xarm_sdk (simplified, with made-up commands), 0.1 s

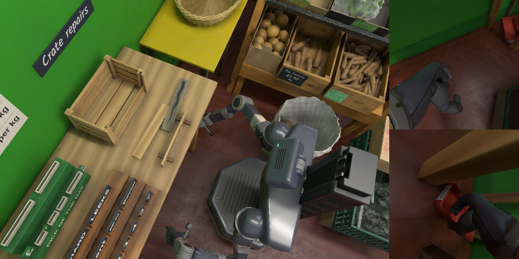R 544 -337 62, 33 -32 -89, 54 84 -11, 20, tips 14 29 124, 23 64 125, 6 64 125, -10 40 66, -21 39 59. L 340 321 347, -27 -34 -90, -96 3 27, 30, tips 16 -16 107, 16 -78 107, 6 -44 74, -10 -40 66, -22 -39 60. Camera 326 401 1883, 9 -38 -92, -93 -36 6
right.set_servo_cartesian([543.6, -336.7, 61.7, -173.2, 26.8, 150.4])
right.set_gripper_position(176)
right.move_thumb(14.4, 29.1, 124.0)
right.move_index(23.3, 63.8, 125.0)
right.move_middle(6.3, 64.2, 125.2)
right.move_ring(-9.9, 40.1, 66.1)
right.move_little(-21.3, 38.9, 59.4)
left.set_servo_cartesian([340.2, 321.3, 346.8, 163.2, -19.5, -86.0])
left.set_gripper_position(265)
left.move_thumb(15.7, -15.8, 106.9)
left.move_index(16.1, -77.5, 107.3)
left.move_middle(5.9, -44.0, 74.3)
left.move_ring(-10.1, -39.9, 66.1)
left.move_little(-21.5, -38.9, 60.0)

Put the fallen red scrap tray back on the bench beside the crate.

right.set_servo_cartesian([547.4, -334.7, 61.0, -173.2, 27.0, 150.4])
right.set_gripper_position(178)
right.move_thumb(14.5, 28.9, 124.0)
right.move_index(23.1, 64.1, 125.5)
right.move_middle(6.3, 64.3, 124.5)
right.move_ring(-10.0, 40.4, 65.6)
right.move_little(-20.6, 39.0, 59.3)
left.set_servo_cartesian([340.2, 321.2, 346.8, 163.2, -19.5, -86.0])
left.move_thumb(15.7, -15.9, 106.5)
left.move_index(15.7, -77.7, 107.3)
left.move_middle(5.9, -44.0, 74.4)
left.move_ring(-10.2, -40.0, 65.4)
left.move_little(-21.3, -38.9, 60.1)
